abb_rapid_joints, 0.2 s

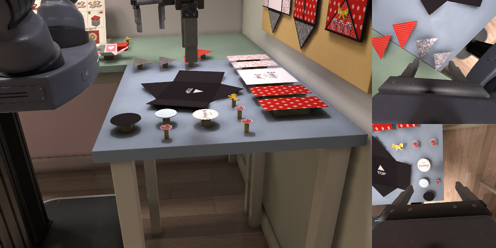R joints 12 20 3 102 -25 57 4, 434 -312 182, -1 0 -100, 0 -100 0, 110. L joints -3 14 1 127 -30 44 -31, 338 211 145, 0 0 -100, -85 -53 0, 76. Torso joints 534. Camera 399 -920 313, 3 90 -43, 100 -6 -4
T_ROB_R: MoveAbsJ [12.3,19.9,3.4,102.3,-25.0,57.4,4.4], vmax, fine, tool0;
T_ROB_R: g_MoveTo 110.0;
T_ROB_L: MoveAbsJ [-3.1,14.3,0.9,127.3,-29.7,43.7,-31.2], vmax, fine, tool0;
T_ROB_L: g_MoveTo 76.0;
Set_torso [533.9];

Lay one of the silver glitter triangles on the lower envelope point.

T_ROB_R: MoveAbsJ [15.4,24.5,2.0,100.3,-25.7,53.2,1.6], vmax, fine, tool0;
T_ROB_L: MoveAbsJ [0.4,17.9,0.2,133.4,-38.0,34.4,-43.8], vmax, fine, tool0;
